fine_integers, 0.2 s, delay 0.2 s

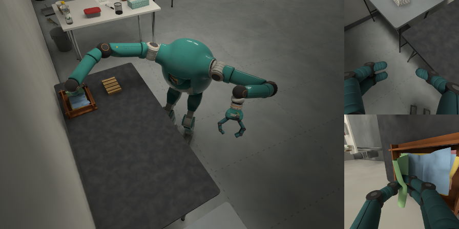R 531 -592 126, -40 -54 -74, 47 57 -67, 0, tips 0 -6 147, 12 5 147, -12 6 148. L 498 422 189, 57 12 -82, 20 -98 0, 56, tips 0 37 134, 12 -36 136, -12 -36 136. Base. Camera 1214 343 1136, -59 -21 -78, -38 92 4
53079,-59173,12563,-9079,-25898,10089,0,0,-616,14658,1151,511,14730,-1152,645,14787,49789,42231,18852,-29215,-2967,-9289,5559,0,3667,13437,1151,-3632,13603,-1152,-3572,13569,0,0,0

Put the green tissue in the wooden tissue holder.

54721,-57053,8637,-9315,-26499,9057,0,0,1060,13815,1152,-674,14191,-1152,-708,14133,49783,42229,18852,-29219,-2966,-9294,5562,0,3756,13425,1151,-3598,13544,-1152,-3592,13576,7,8,-1
